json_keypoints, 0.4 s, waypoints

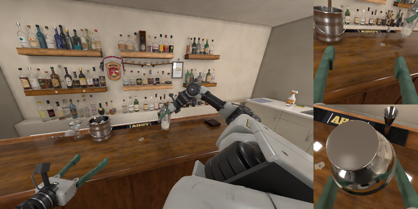R 446 -784 155, 64 -19 -75, -28 -96 0, 86. L 548 -243 133, 36 -92 -17, -93 -36 0, 124. Camera 118 -82 518, 48 -82 -33, -86 -50 0
{"right": {"points": [369.8, -761.2, 244.5, 461.2, -732.7, 154.8, 431.2, -834.4, 154.5]}, "left": {"points": [505.6, -132.8, 154.3, 481.1, -269.0, 133.6, 615.3, -217.1, 133.3]}}

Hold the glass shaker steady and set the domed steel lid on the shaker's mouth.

{"right": {"points": [362.1, -777.7, 241.5, 449.9, -762.9, 151.7, 426.7, -839.0, 151.8]}, "left": {"points": [505.5, -132.0, 154.8, 481.1, -268.3, 134.3, 615.3, -216.3, 134.2]}}
